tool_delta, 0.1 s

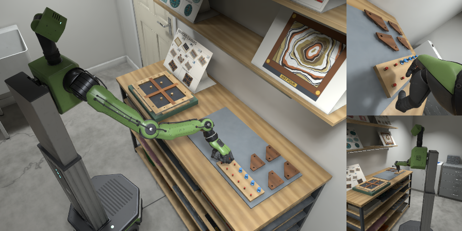R 178 1239 919, -8 96 -26, 85 -7 -53, 25, tips 16 18 107, 16 74 108, 6 44 74, -10 40 66. Base. Camera 1294, -4 70 72, 100 6 0

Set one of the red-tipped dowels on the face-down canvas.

R500500500500500500488t501511499i501495499m500499501r500500500 B500500500
